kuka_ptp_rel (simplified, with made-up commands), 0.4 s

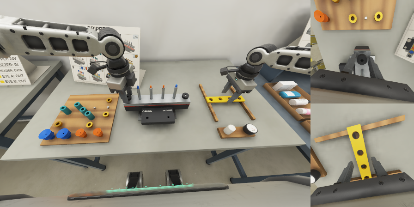R joints 100 66 -115 92 94 -73 -65, 447 -387 38, 0 0 -100, 100 0 0, 54. L joints 103 31 -107 106 98 -77 148, 415 97 98, 0 0 -100, 97 -24 0, 38. Torso joints 387. Base. Head -3 52. Camera 115 -4 425, 61 -3 -79, -5 -100 0

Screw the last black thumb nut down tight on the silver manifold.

L: PTP_REL {A1 -0.05, A2 0.16, A3 0.10, A4 0.03, A5 0.03, A6 0.08, A7 1.10}
L: GRIP(18.8)
